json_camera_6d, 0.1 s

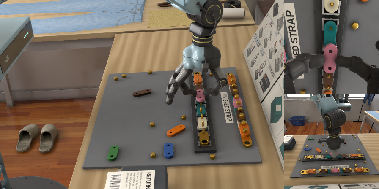R 180 2 1451, 1 88 48, -100 -2 5, 18, tips 0 -25 158, 30 95 176, 0 17 160, -30 96 176. Camera 1512, -9 -88 -47
{"arm": {"position": [0.180, 0.002, 1.451], "rotation": [-0.057, 0.476, -0.878, -0.998, -0.020, 0.054], "gripper": 0.018, "thumb": [0.000, -0.025, 0.158], "index": [0.030, 0.095, 0.176], "middle": [0.000, 0.017, 0.160], "ring": [-0.030, 0.096, 0.176]}}

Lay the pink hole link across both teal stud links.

{"arm": {"position": [0.181, 0.003, 1.453], "rotation": [-0.058, 0.475, -0.878, -0.998, -0.020, 0.055], "gripper": 0.004, "thumb": [0.000, -0.020, 0.155], "index": [0.030, 0.095, 0.176], "middle": [0.000, 0.009, 0.156], "ring": [-0.030, 0.096, 0.176]}}
